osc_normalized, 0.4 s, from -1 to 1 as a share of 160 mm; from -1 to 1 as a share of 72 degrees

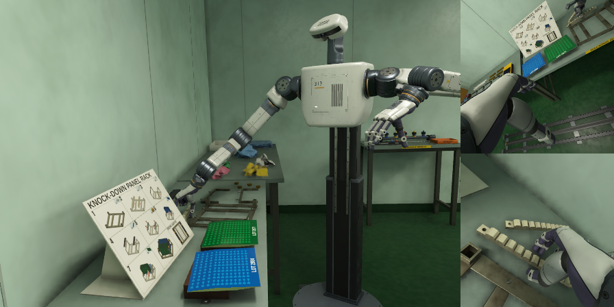R 534 -514 838, 0 0 -100, 47 -88 0, 36, tips 15 21 124, 23 73 125, 6 72 125, -10 40 66, -22 39 60. L 476 294 1174, 0 -1 -100, -64 77 0, 96, tips 15 12 123, 21 -106 124, 4 -106 125, -13 -107 122, -28 -104 102. Base. Camera 1575 488 1336, -80 -57 -16, -57 82 -5

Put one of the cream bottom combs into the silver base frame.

[-0.004, -0.005, -0.006, 0.000, 0.000, 0.000, 0.45, -0.001, 0.039, 0.000, -0.001, -0.021, -0.001, 0.000, -0.032, 0.000, 0.000, 0.000, 0.000, 0.000, 0.000, 0.000, 0.000, 0.000, 0.000, 0.000, 0.000, 0.000, -1.00, 0.000, 0.000, 0.000, 0.000, 0.000, 0.000, 0.000, 0.000, 0.000, 0.000, 0.000, 0.000, 0.000, 0.000, 0.000, 0.000, 0.000, 0.000]
